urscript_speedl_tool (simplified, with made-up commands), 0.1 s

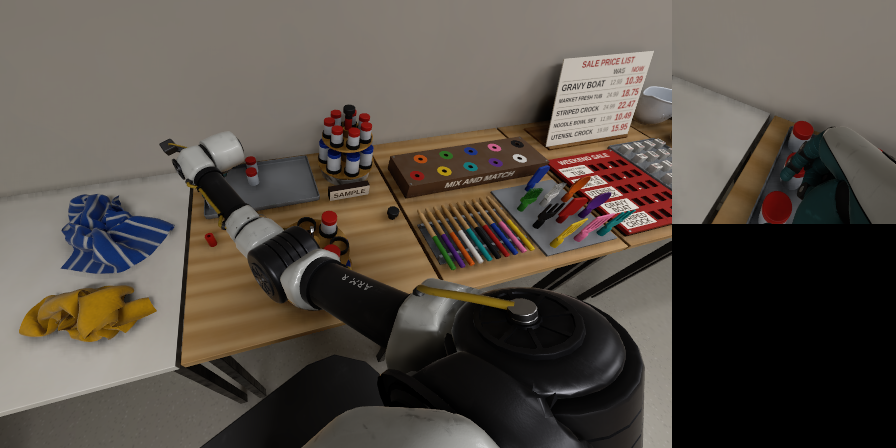R -349 539 562, -39 91 -12, -29 0 96, 27, tips 15 17 124, 15 76 125, 6 43 74, -10 41 66, -22 39 59. Base. Head -37 48. Camera 630, 2 78 63, 100 -3 0

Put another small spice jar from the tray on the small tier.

speedl(in_tool([-0.001, -0.005, -0.006, 0.00, 0.00, 0.00]), a=5)
rq_move(182)
set_thumb([0.000, 0.000, 0.000])
set_index([0.000, 0.000, 0.000])
set_middle([0.000, 0.000, 0.000])
set_ring([0.000, 0.000, 0.000])
set_little([0.000, 0.000, 0.000])
set_base([0.048, 0.250, -0.33])
set_head([0.00, 0.00])
